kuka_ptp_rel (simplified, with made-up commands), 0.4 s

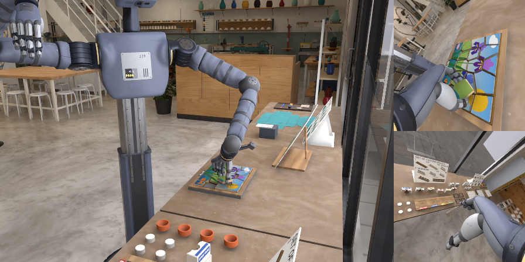R joints 109 69 -67 108 -94 98 -142, 479 -340 638, 0 0 -100, 100 0 0, 96, tips 15 -12 123, 21 106 124, 4 106 125, -13 107 122, -28 104 102. L joints 46 53 -93 90 -95 81 36, 294 326 56, 0 0 -100, 100 -2 0, 45, tips 14 -16 124, 23 -76 125, 7 -77 125, -10 -42 58, -22 -41 52. Torso joints 914. Camera 1532 -256 696, -90 33 -29, 35 94 -1

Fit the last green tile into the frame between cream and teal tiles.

R: PTP_REL {A1 -0.04, A2 0.06, A3 -0.01, A4 0.08, A5 -0.01, A6 -0.05, A7 0.02}
L: PTP_REL {A1 2.85, A2 -6.64, A3 -8.32, A4 7.41, A5 -13.30, A6 5.67, A7 -5.58}
L: GRIP(30.1)
